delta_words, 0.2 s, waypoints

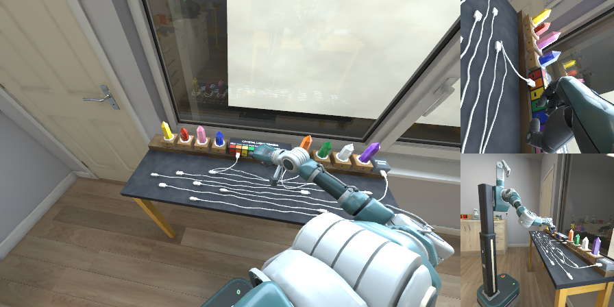R 130 601 487, 1 92 40, -81 -23 54, 12, tips 18 28 107, 17 66 108, 6 43 74, -10 40 66, -21 39 60. Base. Head -35 48. Camera 693, 0 75 67, 100 0 0

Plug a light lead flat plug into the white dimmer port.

R left 59 tipnear 4 cw 7 tipleft 5 open 1t501500500i500500500m500500500r500500500l500500500 B500500500
